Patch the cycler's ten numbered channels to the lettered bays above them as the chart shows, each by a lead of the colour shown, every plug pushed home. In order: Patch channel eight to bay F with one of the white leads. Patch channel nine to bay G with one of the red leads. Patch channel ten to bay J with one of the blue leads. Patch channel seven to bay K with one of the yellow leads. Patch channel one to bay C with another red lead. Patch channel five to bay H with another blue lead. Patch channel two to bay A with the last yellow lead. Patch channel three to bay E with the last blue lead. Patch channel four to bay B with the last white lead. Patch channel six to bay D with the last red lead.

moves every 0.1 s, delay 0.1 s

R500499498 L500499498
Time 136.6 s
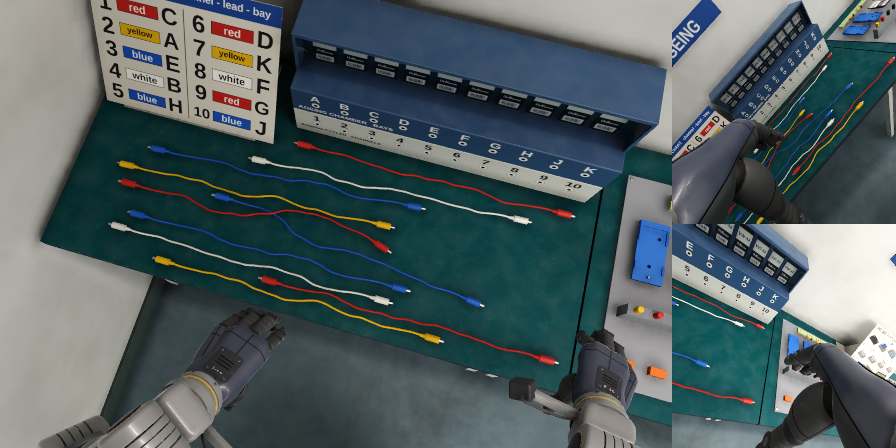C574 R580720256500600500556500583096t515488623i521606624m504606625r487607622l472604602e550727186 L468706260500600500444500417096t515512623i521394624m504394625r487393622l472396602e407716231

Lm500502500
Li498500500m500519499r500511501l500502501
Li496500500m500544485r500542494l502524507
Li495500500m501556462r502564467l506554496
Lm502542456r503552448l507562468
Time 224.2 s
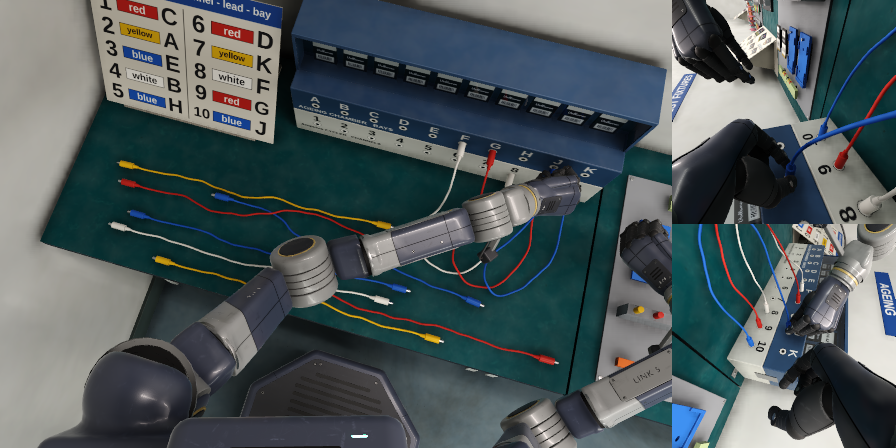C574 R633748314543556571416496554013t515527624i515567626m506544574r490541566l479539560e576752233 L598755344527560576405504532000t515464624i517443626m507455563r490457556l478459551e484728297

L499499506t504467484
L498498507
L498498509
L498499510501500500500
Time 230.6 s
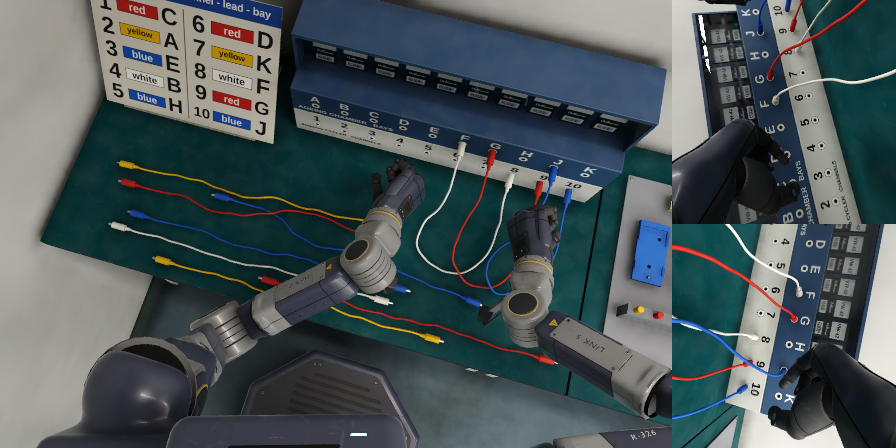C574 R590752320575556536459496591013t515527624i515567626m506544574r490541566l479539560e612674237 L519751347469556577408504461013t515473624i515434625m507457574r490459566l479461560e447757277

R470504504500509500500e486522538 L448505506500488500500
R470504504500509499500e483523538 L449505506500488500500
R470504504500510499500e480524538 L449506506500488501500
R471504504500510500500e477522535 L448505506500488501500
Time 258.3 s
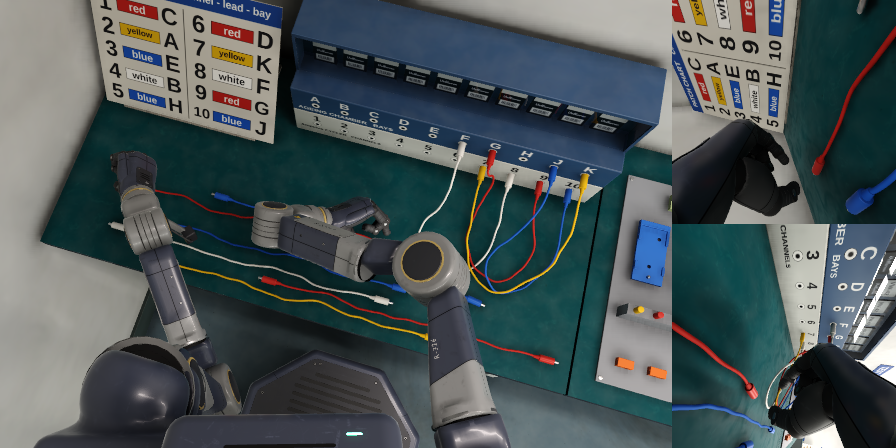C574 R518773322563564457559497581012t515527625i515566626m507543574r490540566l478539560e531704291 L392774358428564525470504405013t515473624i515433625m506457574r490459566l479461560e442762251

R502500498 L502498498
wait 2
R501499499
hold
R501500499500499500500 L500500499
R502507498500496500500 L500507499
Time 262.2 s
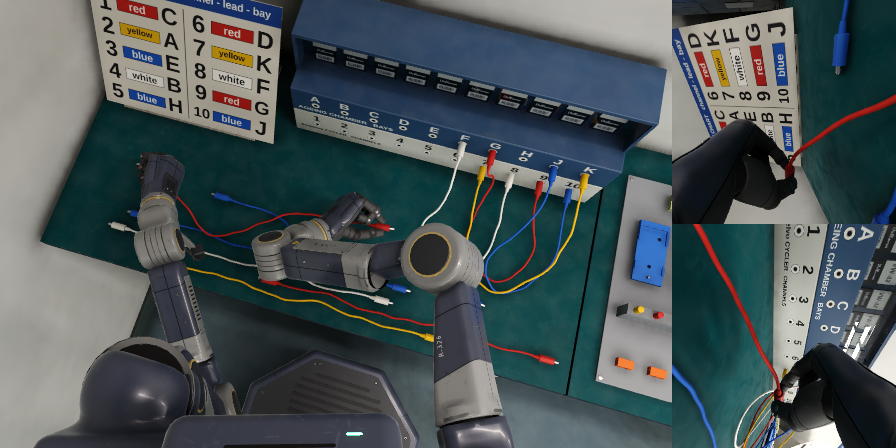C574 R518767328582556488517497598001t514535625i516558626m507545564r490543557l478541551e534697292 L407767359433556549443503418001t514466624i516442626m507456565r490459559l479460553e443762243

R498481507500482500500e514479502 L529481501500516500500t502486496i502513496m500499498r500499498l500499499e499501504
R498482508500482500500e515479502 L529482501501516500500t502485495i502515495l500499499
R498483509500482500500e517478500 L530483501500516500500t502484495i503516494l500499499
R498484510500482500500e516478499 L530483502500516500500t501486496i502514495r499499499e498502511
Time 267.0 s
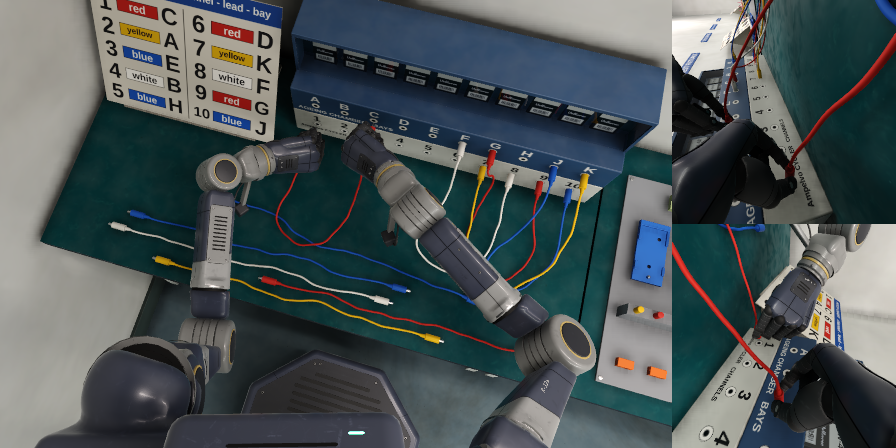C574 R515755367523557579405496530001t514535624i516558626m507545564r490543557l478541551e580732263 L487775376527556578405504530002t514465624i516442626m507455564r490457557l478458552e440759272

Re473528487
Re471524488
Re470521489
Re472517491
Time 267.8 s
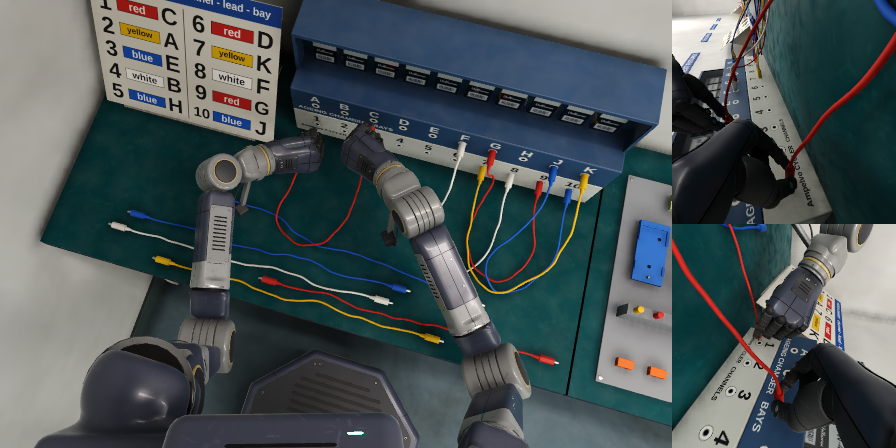C574 R514755367523556579405497530001t514535624i516558626m507545564r490543557l478541551e562749255 L486775376527556578405504530002t514465624i516442626m507455564r490457557l478458552e440759272

hold
hold
hold
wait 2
L500499502
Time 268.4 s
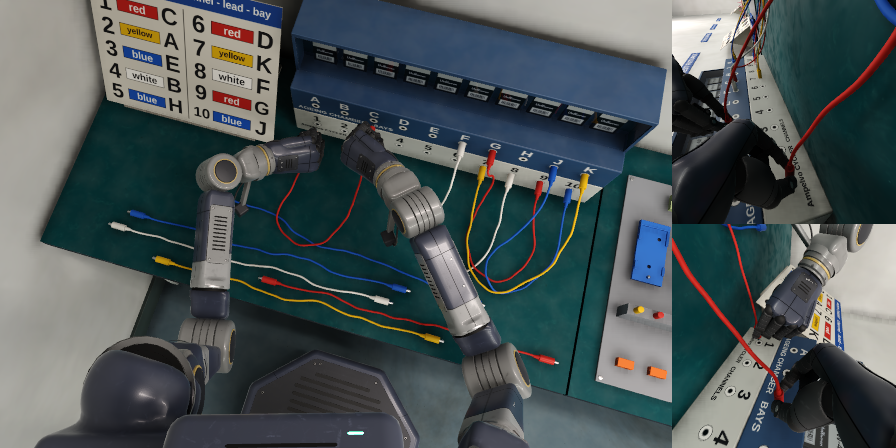C574 R514755367523556579405497530001t514535624i516558626m507545564r490543557l478541551e562749255 L487775376527556578405504530001t515465624i516442626m507455564r490457557l478458552e440759272

L500500504t501490497i501511497
L501500505501500501500m500500499r500500499l500500499
L501499504i502512496
L501498502t502489497
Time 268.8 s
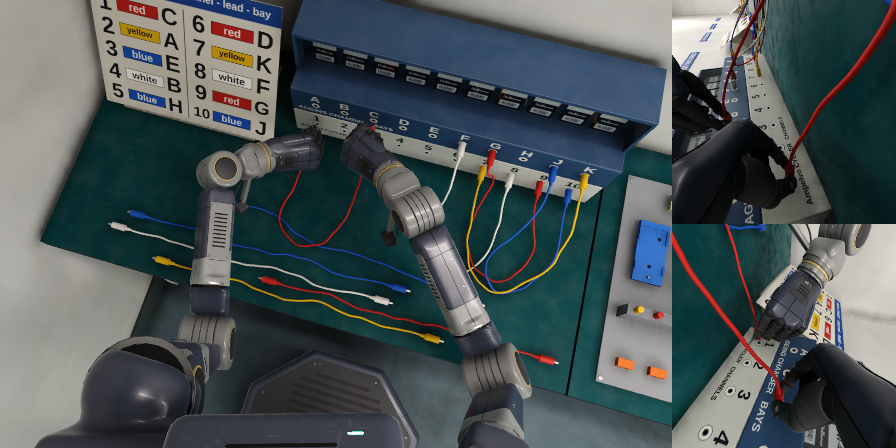C574 R514755367523556580405497530001t514535624i516558626m507545564r490543557l478541551e562749255 L487775377527556578405503530001t515465624i516442626m507455564r490457557l478458552e440759273

L501499501
L501499501
L501499502501499499500
Lt501486495i501512495
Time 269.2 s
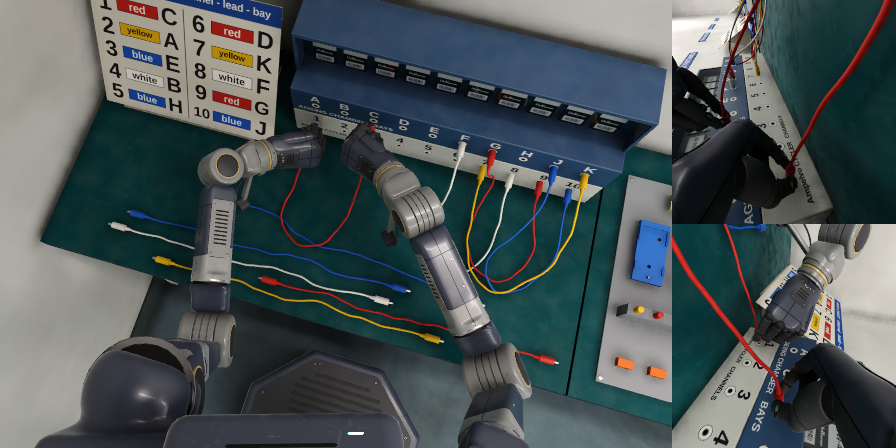C574 R514755367523556580405497530001t514535624i516558626m507545564r490543557l478541551e562749255 L487775378527556579405503530001t515465624i516442626m507455563r490457556l478458551e440759274

L500499502501499500500t501484494i502515494
Lt502482493i503517494m500500499
Lt502480493i503520493
Lt502479492i503522491
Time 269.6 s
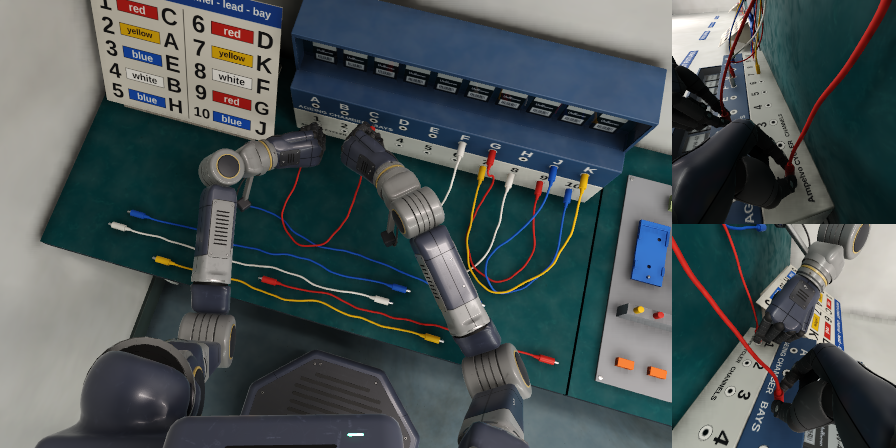C574 R514755367523556580405497530001t514535624i516558626m507545564r490543557l478541551e562749255 L487775379526555579404503529000t515464624i516442626m507455563r490457556l478458551e440759274

Lt502478491i504524490
Lr500500499
hold
L501499501
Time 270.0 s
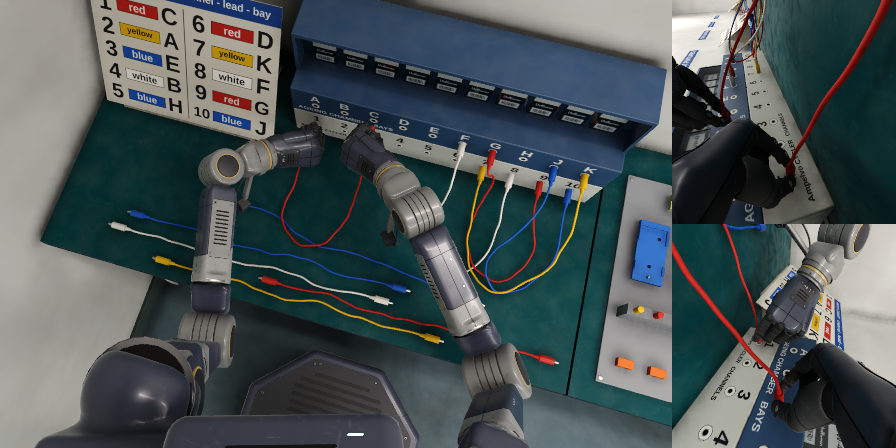C574 R514755367523556580405497530001t514535624i516558626m507545564r490543557l478541551e562749255 L487775379526555579404503529000t514463624i517442626m507455562r490457556l478458551e440759274

hold
hold
hold
hold
L500499502t505475489i505527487
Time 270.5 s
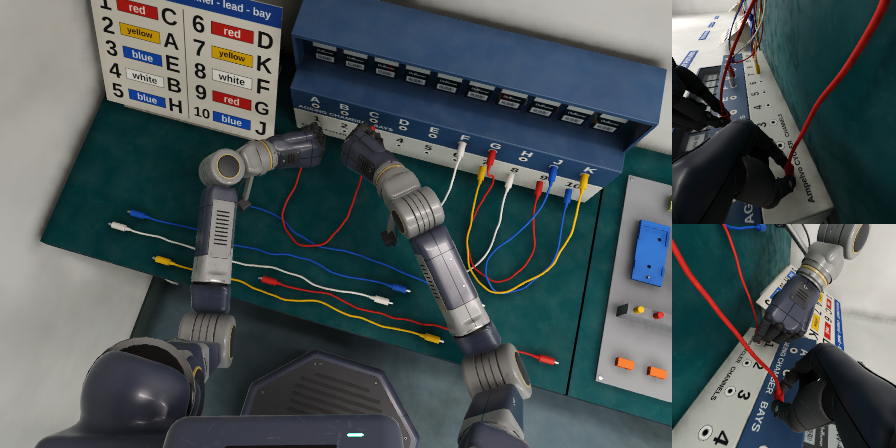C574 R514755367523556580405497530001t514535624i516558626m507545564r490543557l478541551e562749255 L487775379526555579404503529000t514463624i516442626m507455562r490457556l478458551e440759274

L500499503t506470485i506532483
L500498504t506469485i507533483
L500498505
L500499506
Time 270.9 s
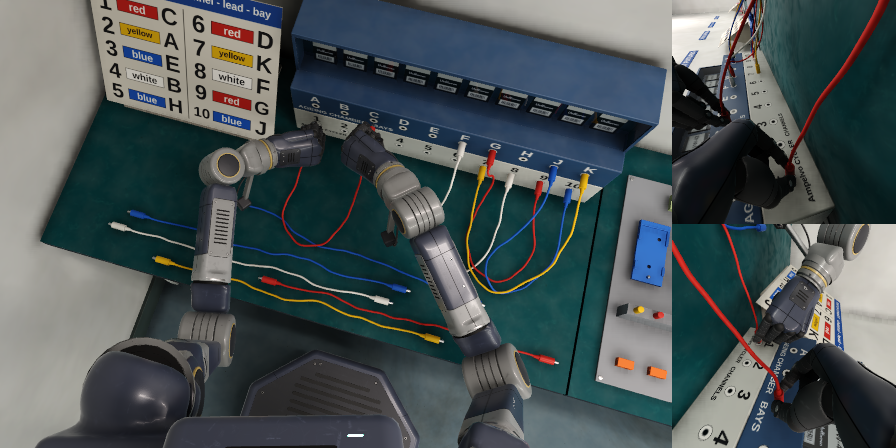C574 R514755367523556580405497530001t514535624i516558626m507545564r490543557l478541551e562749255 L487775379526555579404503529000t514463624i516442626m507455562r490457556l478458551e440758275

L500498507
L500498508
L500498509
L499498510
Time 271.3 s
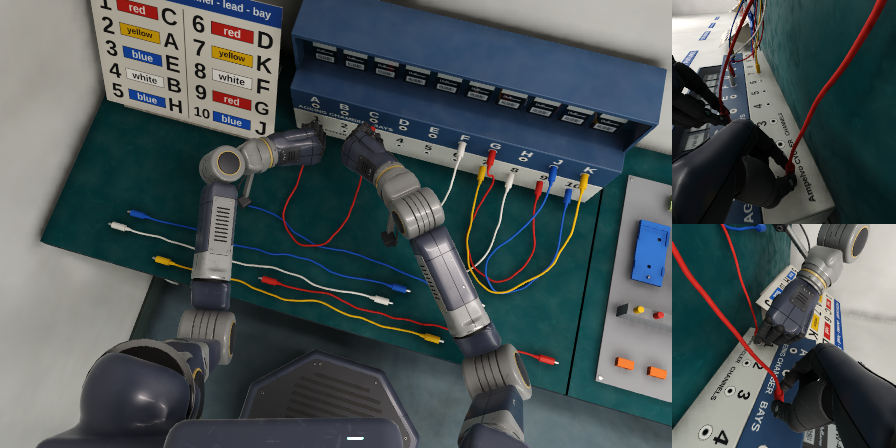C574 R514754367523556580405497530001t514535624i516558626m507545564r490543557l478541551e562749255 L488775380526555579405503530000t516463624i516442626m507455562r490457556l478458551e440758276

hold
L498498504
L499499502
L499499501
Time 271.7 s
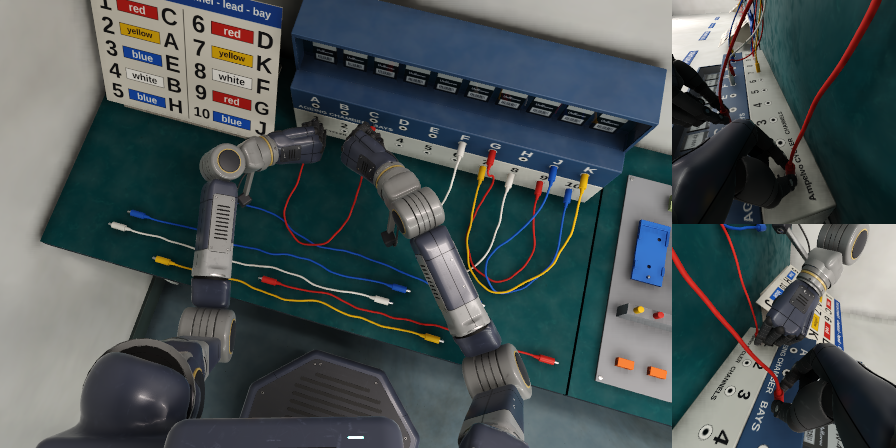C574 R515755367523556580405497530001t514535624i516558626m507545564r490543557l478541551e562749255 L488775381527555579405503530000t516463624i516442626m507455562r490457556l478458551e440758277

R500500499
hold
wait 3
Lt503471486i506531483
R500501501t501510497i502489496 Lt501485495i503516494
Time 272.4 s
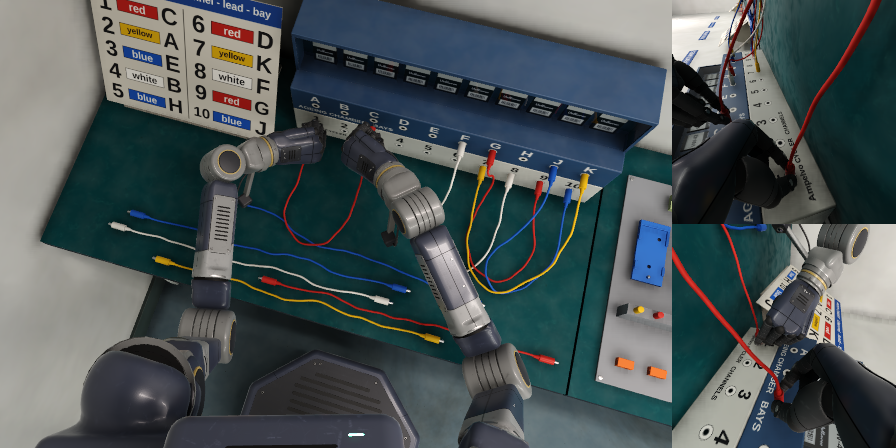C574 R515755367523556580405497530001t514535624i516558626m507545564r490543557l478541551e562749255 L488775380526555579405503530000t515463624i516442626m507455562r490457556l478458551e441758276

R500502503500500501500t501511497i502488496r500500499 L499499501t500501500i499500500
R500501504m500500499 L500499500t500502500i499499500
R500500504r500501499 L500499499t500503500i499498500
R500499502 Lt500503500i500497500
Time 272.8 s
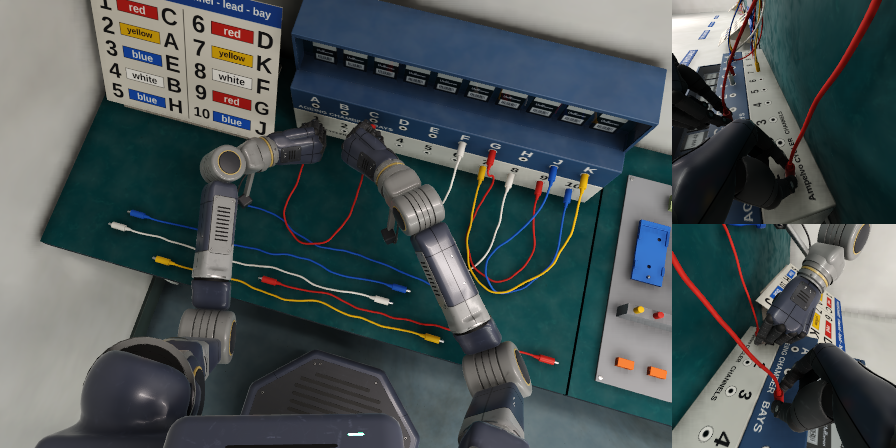C574 R515755369523556579405496530001t514535625i516558626m507545564r490543557l478541551e562748256 L488775381526555579404503529003t515465624i515440626m507455562r490457556l478458551e441758276

R501499501499500500500 L500498498t500508500i499492499m500501503r500501502l501501502
R501499502t501513496i502488496l500500499 Lt500506500m500501504r500501504l501502503
R501499502t501515495i502486495 L500499497i500496499m500501508r500503505l501502506
R502498503t502517494i503483494 Lr500501506l500500504
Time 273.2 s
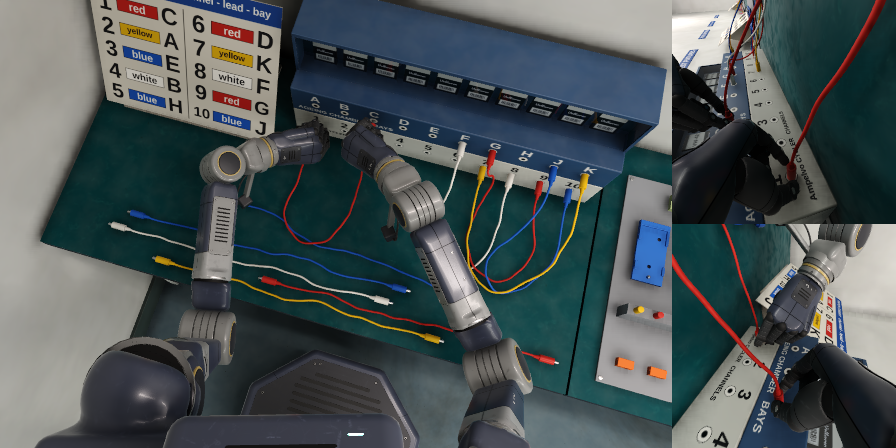C574 R515755369523557579405496530001t514535625i516558626m507545563r490543556l478541551e562748257 L488774380526555580404503529012t515472624i515433625m507456566r490458559l478460553e441758275

R502498503499501500500t502520493i504481493 L500499498l500501503
R502499502t502521492i504479491 Lm499500502r500500504l500500502
Rt502523491i503477490 Lm499500502
Lr500500502l500500502
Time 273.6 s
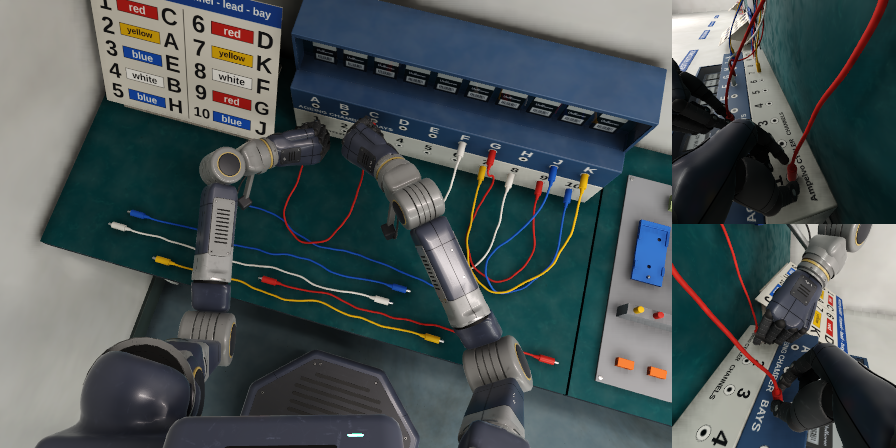C574 R515755370523558578405497531000t515536624i518557626m507545563r490543556l478541551e562747258 L488774380526555580404503529013t515472624i515433625m506457571r490460564l478461557e441758275

Lm500500502
L500499499m500500502r500500501
Rt503526490i505476489 Lm500500502l501500501
R502499502t504533485i506469484
R503499503t504533484i506469483
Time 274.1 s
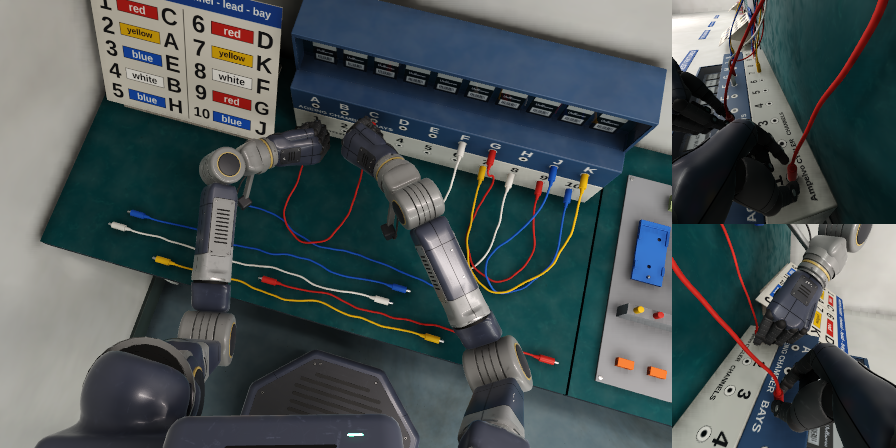C574 R515755370523558578405497531000t514536624i516557626m507545563r490543556l478541551e562747258 L487774380526555580404503529013t515473624i515433625m506457573r490460566l478461559e440758275

R503499504t504533484
R504499505i506468483
R504499506
R505499507
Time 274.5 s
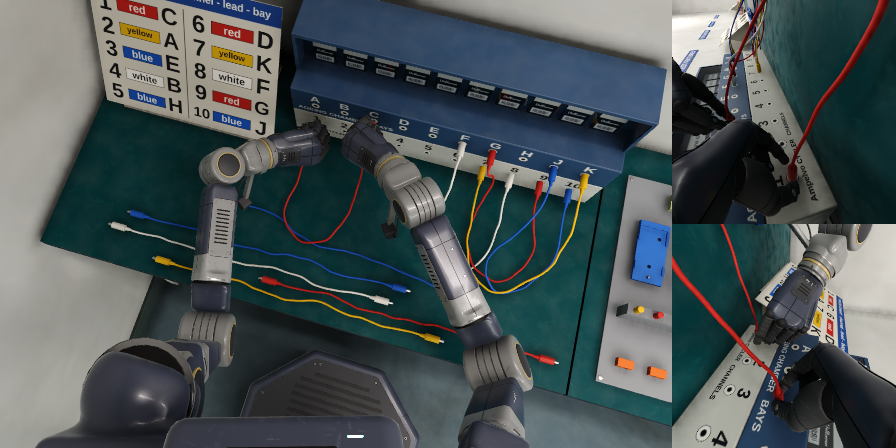C574 R515755370523558578405497531000t514536624i517557626m507545563r490543556l478541551e562747259 L487774379526555580404503529013t515473624i515433625m506457574r490460566l479461560e440758275

R506498508
R507498508
R507499508
R506499506
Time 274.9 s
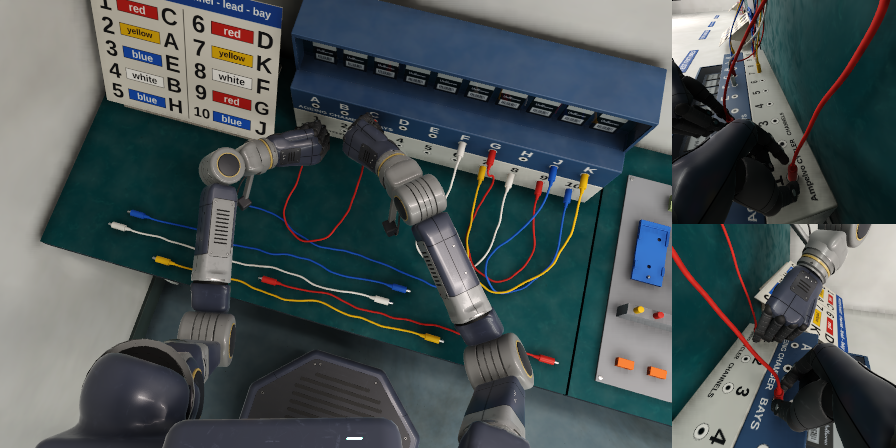C574 R515755371523558578405497531000t515536624i516557626m507545563r490543556l478541551e562746260 L487774379526555580404503529013t515473624i515433625m506457574r490460566l479461560e440758275

R505499505
R504499502
R503499502
hold
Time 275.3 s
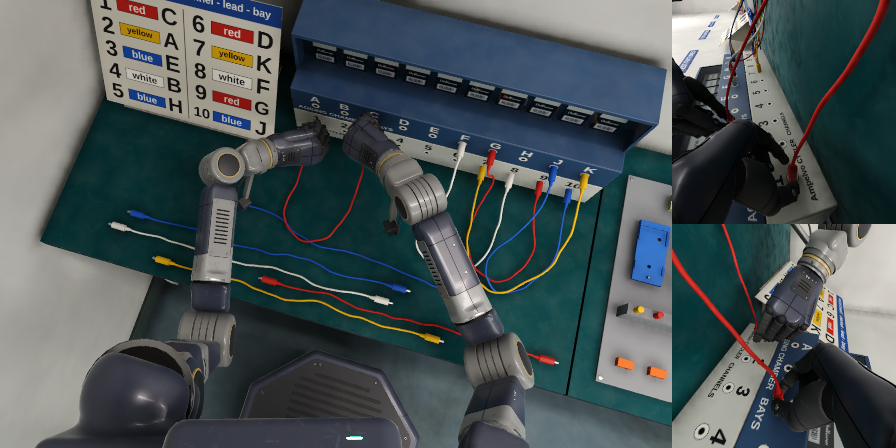C574 R515755371523558578405497531000t515536624i516557626m507545563r490543556l478541551e562746260 L487774379526555580404503529013t515473624i515433625m506457574r490460566l479461560e440758275

hold
R502499501t503528488i505472486
R501499499t501512496i502488495 L500499499
R500498498t500499500i500501500
R500497497t500498500i500502500 L500497497
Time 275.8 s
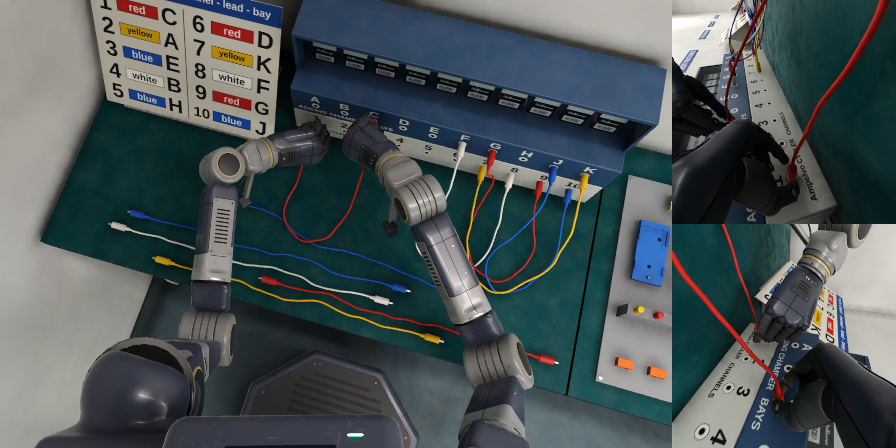C574 R515755371523558578405497531000t514536624i516557626m507545563r490543556l478541551e562746259 L488774380526555580404503529013t515473624i515433625m506457574r490460566l479461560e441758275

R499495494t500497500i499503500 L499494494
R498493490t500497500i499503500 L498490490500499500500
R497490486501502500500t500493500i499507500m500498503r500498503l501498502 L497482487500498500500
R496488485501504500500t501494500m500497505r500499503l501498505 L497473487500496500500
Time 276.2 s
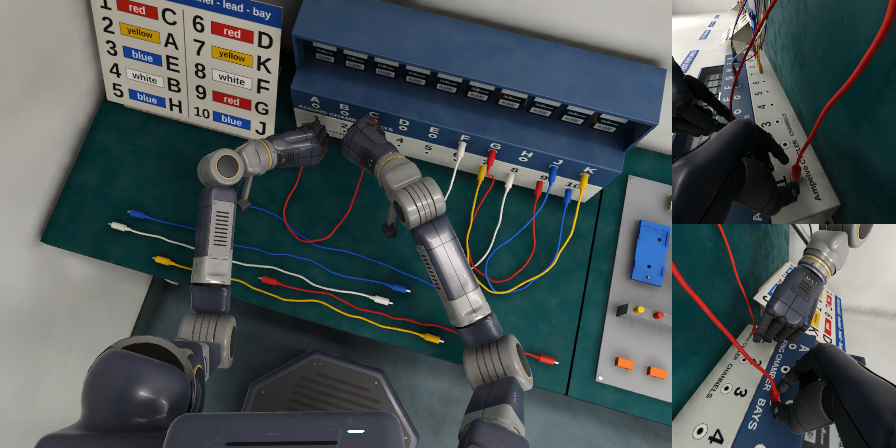C574 R515753369523558578405496531005t514533624i516561626m507545563r490543556l478541551e562747258 L487772378525555580404503528013t515473624i515433625m506457574r490460566l479461560e440759273

R496487485501507500500m499500505r500498506l500499504 L496464487499493500500
R498489485501511499500i500501500m499500504l500499506 L496459488499491500500
R504493481501515499500 L493466488499487500500
R510497476500518500500m500500502r500500502l501500504 L490477488500484500500
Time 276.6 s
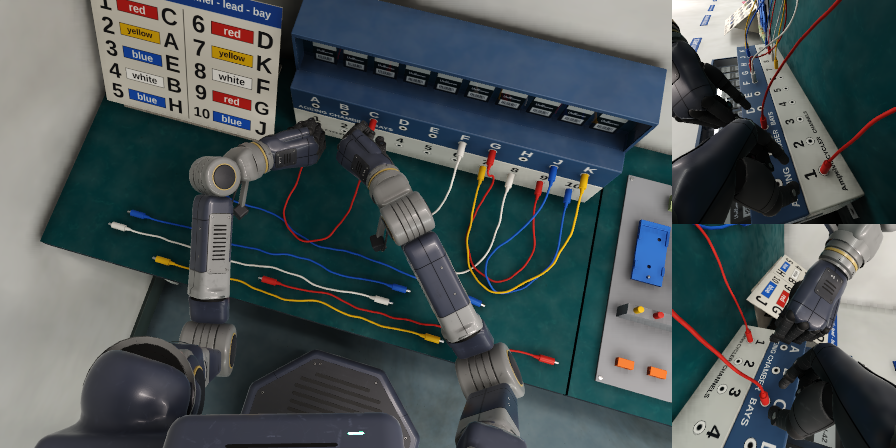C574 R514748363532556576409496541013t515527624i515567626m506543568r490541562l478539555e558750255 L485757372518556581402503519013t515473624i515433625m506457574r490460566l479461560e441760270

R513500473500519500500m500500502r500500502 L488487487500483500500
R515501472501519499500m500500502r500500502 L486493488500483500500
R516503472501518499500m500500502r500500502 L486497488500484500500
R517504472500518500500m500500502 L486499489500483500500
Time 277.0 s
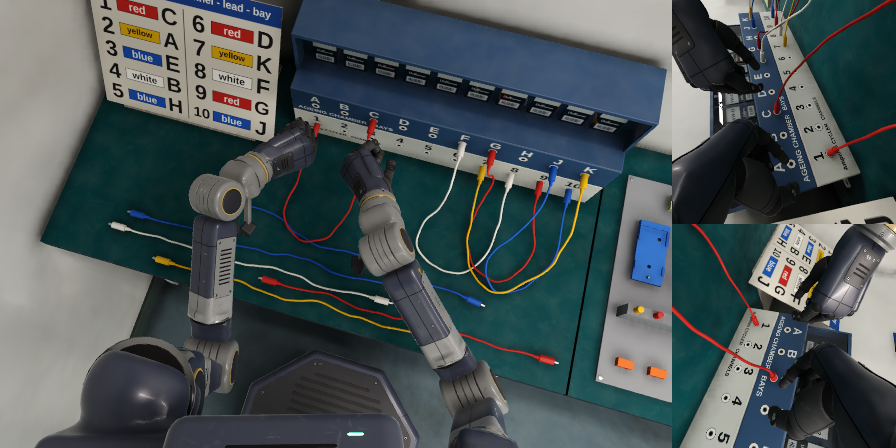C574 R519748351552556565423496564013t515527624i515567626m506543571r490541564l479539559e552755247 L478751368497556583400504494013t515473624i515433625m506457574r490460566l479461560e441761263

R516505473499519500500m500500502r500499501 L486501489500483501500
R517506473499519499500m500500502 L485502489501483501500
R517507474500519499500m500501502 L485504490501483500500
R516507474500519500500 L486505490500483500500
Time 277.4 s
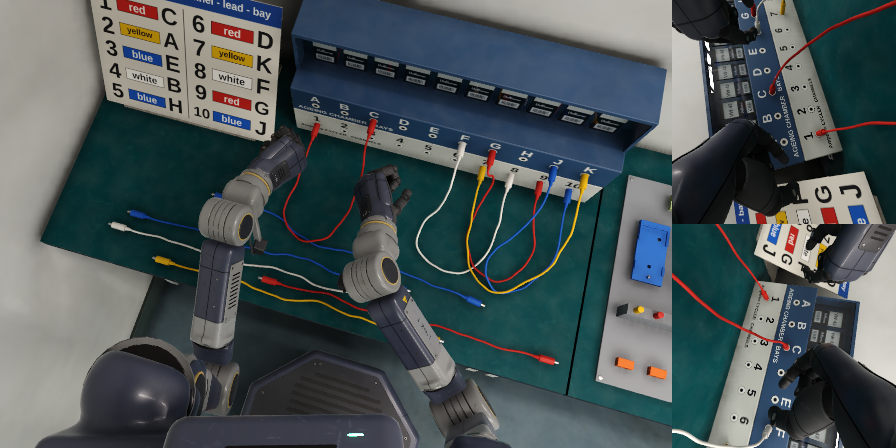C574 R527750339567556548444496583013t515527624i515567626m506543573r490540566l479539559e548759240 L471751363476556579405503469013t515473624i515433625m506457574r490460566l479461560e441762254

R516507474500519500500 L486505490500484500500
R517507475500518499500 L486505490500484500500
R518508475499518499500 L486506491500483500500
R518508475499519500500 L485507491500483501500
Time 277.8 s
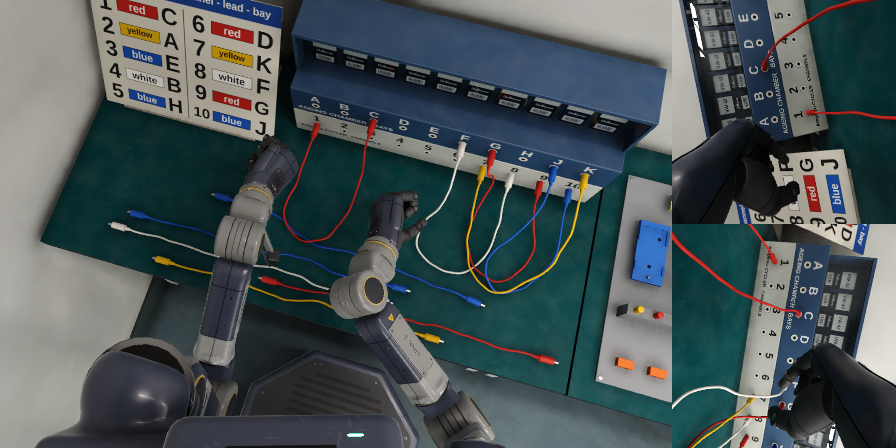C574 R535753327578556528469496595013t515527624i515567626m506543574r490540566l479539559e546760235 L464754359457556571416504446013t515473624i515433625m506457574r490460566l479461560e440762248

R518509475500519500500 L485508491500483501500
R518509475500519500500 L485509491500483500500
R519510475499518500500 L485509492500483500500
R520511475499518500500 L484510492499483500500
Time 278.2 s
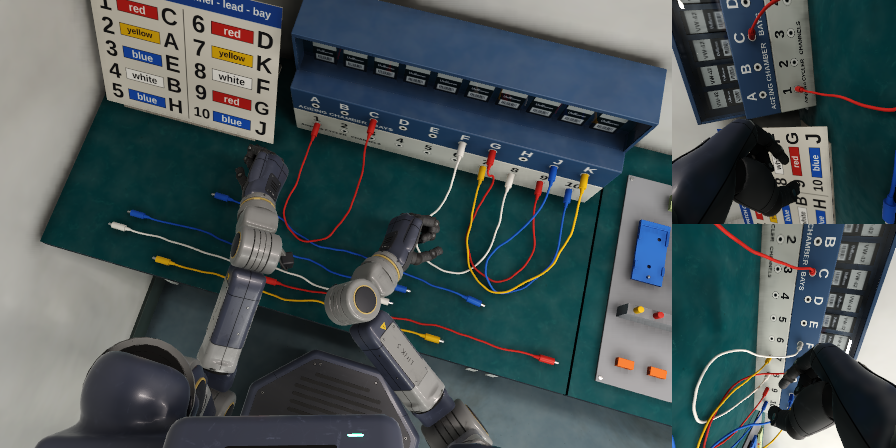C574 R543757315582556505498496600013t515527624i515567626m506544574r490540566l479539559e545761232 L456757355440556558432503427013t515473624i515433625m506457574r490460566l479461560e439762245

R522512475500519501500 L484512492499483499500
R523515474500518502500 L483514492500483498500
R524518474501517503500 L482518492499484497500
R525521475501516504500 L481521493498486496500
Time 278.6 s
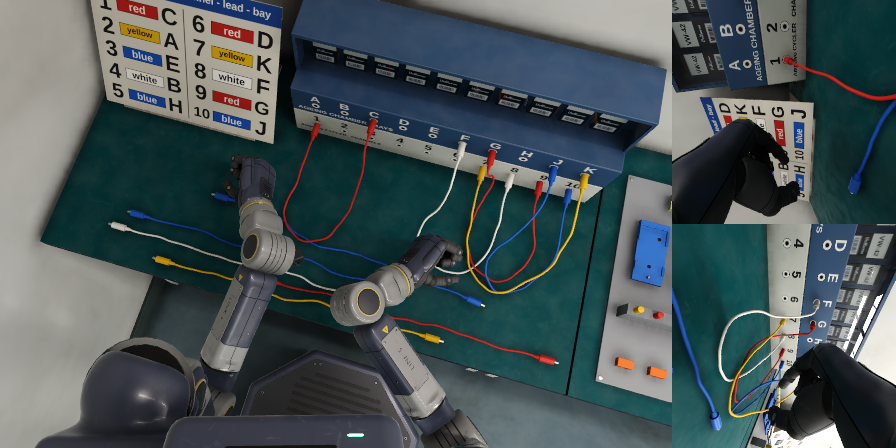C574 R552763303580558482525496597013t515527624i515567626m506544574r490540566l479539559e545762227 L449763352429558540453504412013t515473624i515433625m506457574r490460566l479461560e438762245

R523522479501512505500 L483522495498490495500
R518520484502507505500 L487520496498494495500
R510511491 L493511498499497497500
L498503499
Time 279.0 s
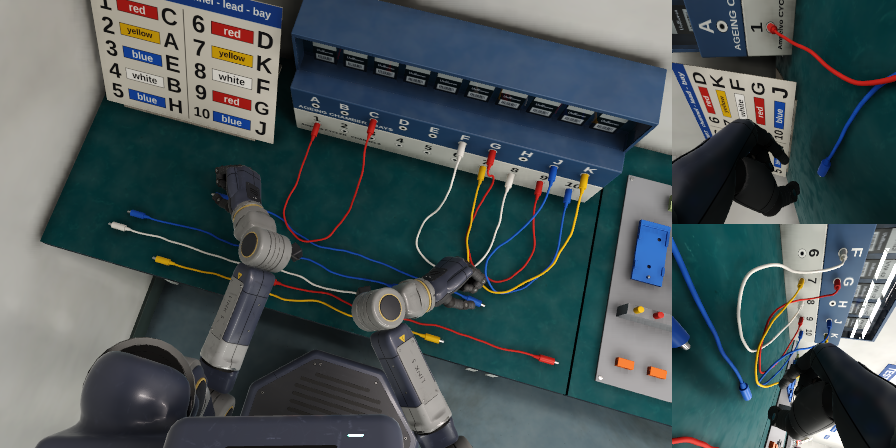C574 R561773293571564470542496591013t515527624i515567626m506544574r490540566l479539559e543762217 L441773349428564527468503405013t515473624i515433625m506457574r490460566l479461560e438762244

R500500500500500500500
hold
R499501499 L500500499
R499508499 L500507499
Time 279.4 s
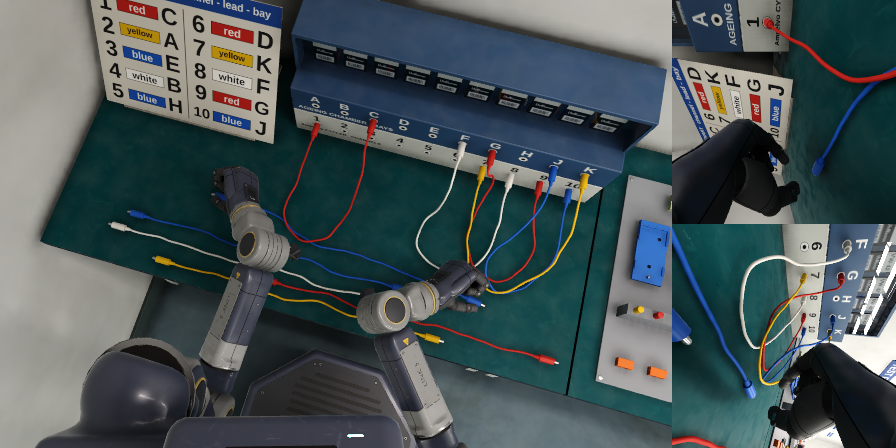C574 R562774293570564469543496590013t515527624i515567626m506544574r490540566l479539559e543762216 L441774349428564526469503405013t515473624i515433625m506457574r490460566l479461560e438762244

R500515500500499500500 L499515499500501500500
R500518500 L499518499
R500517500 L499517499500501500500
R500514500 L500514499
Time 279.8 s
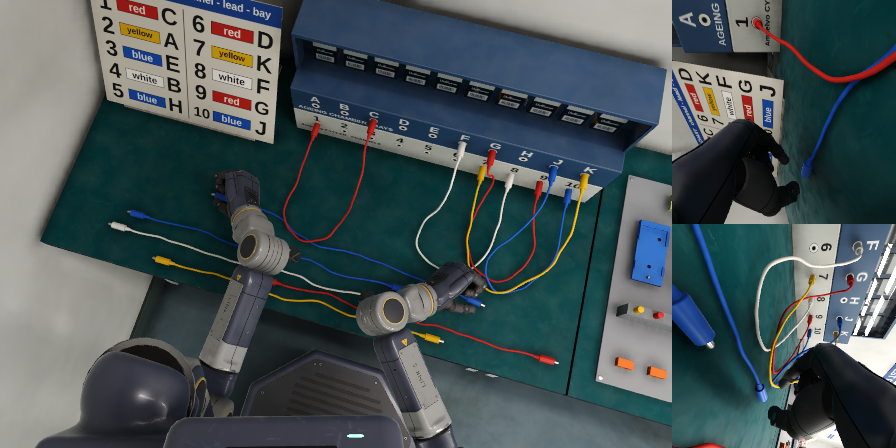C574 R562779293570564470542496591013t515527624i515567626m506544574r490540566l479539559e543762214 L441779349428564526468503405013t515473624i515433625m506457574r490460566l479461560e438762242

R500511499 L500511499
R500506499
L500501499
hold
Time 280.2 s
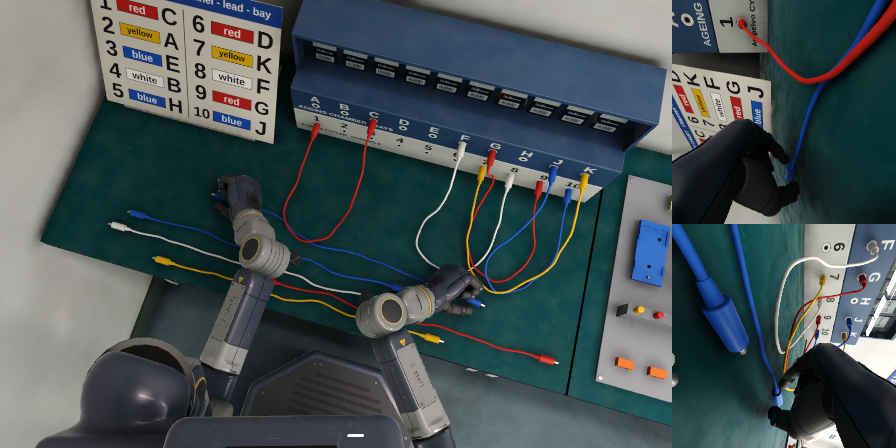C574 R562784293570564470542496591013t515527624i515567626m506544574r490540566l479539559e542762213 L441784349428564527468503405013t515473624i515433625m506457574r490460566l479461560e438761240

hold
R499502500498500495500t500505500i500493500 L500502499502500506500t500496500i500504500
R499504500496500490500 L501504499503500510500
R499504499497500493500t500505500i500493499 L501504499502500507500i500504500
Rt501505500i501492499 L501503500501500503500t501497500i500504500
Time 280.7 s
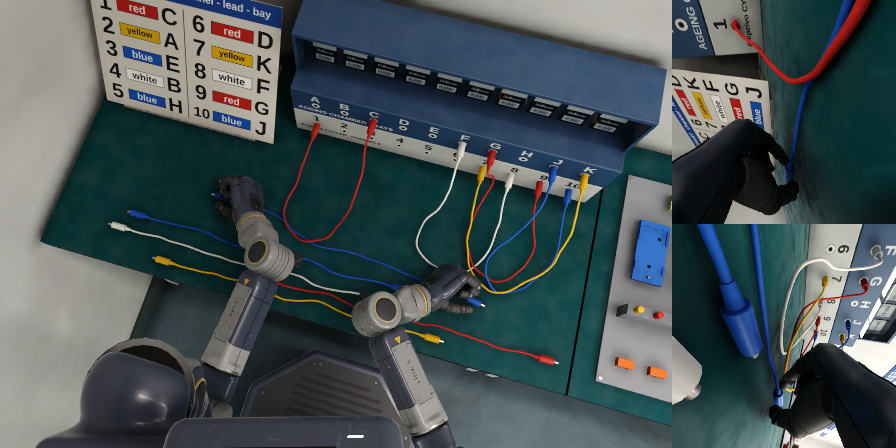C574 R562785293575558468542496591008t514530624i515562626m506544574r490540566l479539559e543762215 L440785349424558528467503406009t514470624i516435625m506457574r490460566l479461560e437761240

R500502499t502505500 Lt501497500i500505500
R500502499500500500500t502505500 Lt501496500
Rt501506500i501492499 Lt502496500i501506500
Rt502504499i501494498 Lt501496500i501507499
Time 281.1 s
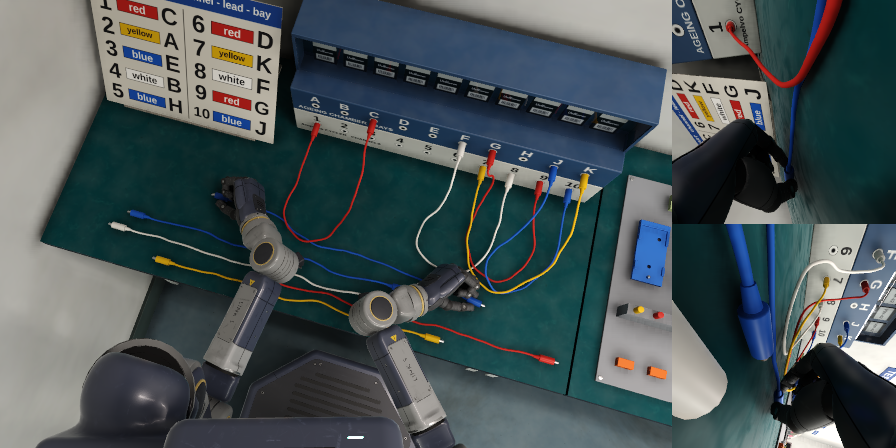C574 R562785294576556468542496591003t514533625i516559626m506544574r490540566l479539559e543762215 L441785349422555529467503406006t514468624i515438626m506457574r490460566l479461560e437761241

Rt502508497i502490496m500500498r500500499l500500499 Lt501496500i501508499
Rt503512496i503486495m500500497r500500497l500500497 L499502498t501496500i501509499
Rm500500497 Lt501499500i501505499
Rm500500497r500500497 Lt502494498i502509497m500500499r500500499l500500499
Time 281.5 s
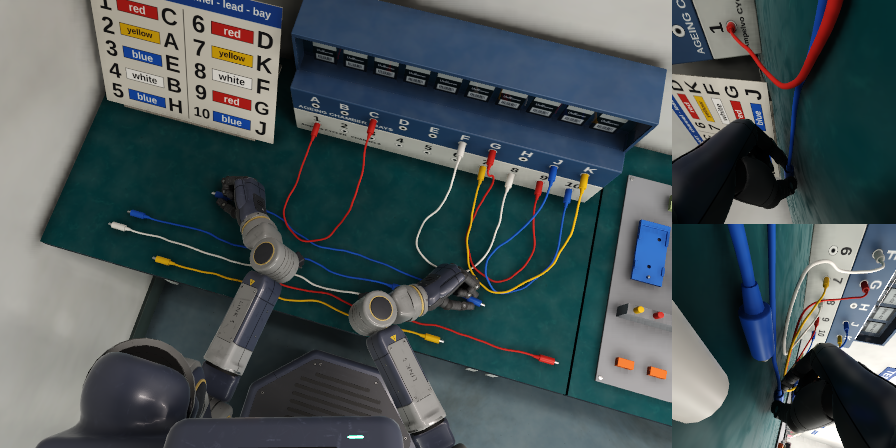C574 R562785294577556468542495591001t514535624i516558626m506544573r490540565l479539558e543762215 L441785350422555529467504406002t514465625i515440627m506457574r490460566l479461560e437761241

R499501498t502512496i503484494m500500497r500500497l501501498 L499501498t502490497i502513495m500500497r500500497l500500497
R499495497499499501500t502514495i503482493m500500497l501501498 L499494497499501499500t502485495i503518493
R497487497499496501500t502515495i503481493m500500497r500500497l501501498 L499486494499503499500t502485495m500500497r500500497
R497477495500493500500t502514495i501484494m500500497r500500497l500500498 L498476488500506500500t502486495i503515494m500500497r500500497l501499498
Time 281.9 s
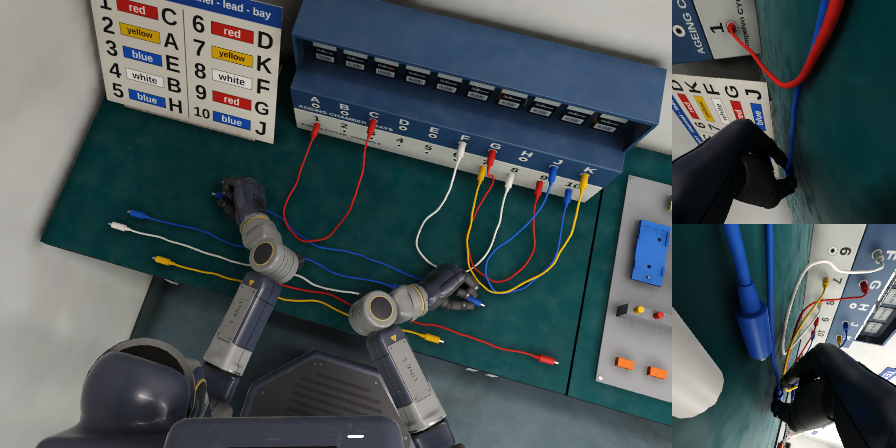C574 R562784293576556468541496591001t514535624i518557626m506544569r490540561l479540555e543762215 L441784349422556529467503406001t514465624i516442626m506456572r490460564l479460557e437761240

R496472492500490500500t501509497i499489496m500500497l500500498 L497472480500510500500t502491497i502510497m500500497l501499498
R496473488500486500500t502508498i499491497m500500497r500501498l500500498 L493474469500514500500t501492498i501509498m500500497r500500497l501499498
R496476485500483500500m500501498l500501498 L489476462500517500500i501509497m500500497r500500497l500500498
R497478484500483500500t502510497 L489478462500518500500t501490497i501512496m500500497l500500498
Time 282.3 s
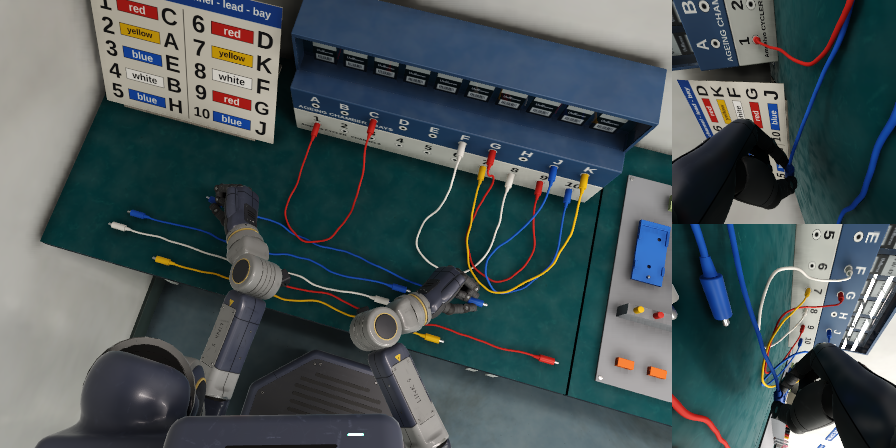C574 R560774291580556480527497596001t514534624i516557626m506544565r490540558l479540553e541761206 L439774341428556540453503412001t515465624i516442626m506456569r490460561l479460555e434758227

R498480486500483500500t502512497i502489497m500501499r499501499 L491479466501518500500t501487496i502513495m500500497r500499497l500500498
R499479490500482500500t501509497i501491497r499501499 L495478474501518500500t501485495i502514495m500500497l500499498
R501477494500482500500t501509498r499502499 L500476481500518500500t502484494i503515494
R502475498501482500500i501490496r500501500 L506475489500517500500t502486495i502513495m500499498r499499499l500499499
